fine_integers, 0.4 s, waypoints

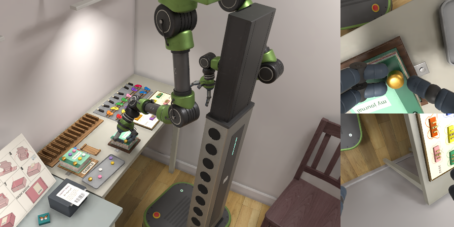R 189 -221 189, 41 0 -91, 91 0 41, 126, tips 0 -75 146, 12 74 147, -12 74 147. L 312 247 52, 1 -1 -100, 29 96 0, 21, tips 0 19 129, 12 -18 131, -12 -18 131. Base. Camera -586 1140 1179, 47 -66 -59, -78 -62 8
18937,-22094,18925,19892,19893,4214,12610,0,-7485,14559,1151,7366,14673,-1151,7366,14673,31197,24654,5214,4545,31016,-88,2066,0,1948,12906,1152,-1839,13084,-1151,-1818,13057,0,0,0

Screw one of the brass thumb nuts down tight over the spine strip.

18961,-22120,18910,19900,19899,4215,12610,0,-7483,14560,1152,7360,14675,-1152,7360,14675,31142,24581,5325,-9006,30066,3,2086,0,1906,12887,1152,-1789,13072,-1151,-1830,13049,4,-4,-1
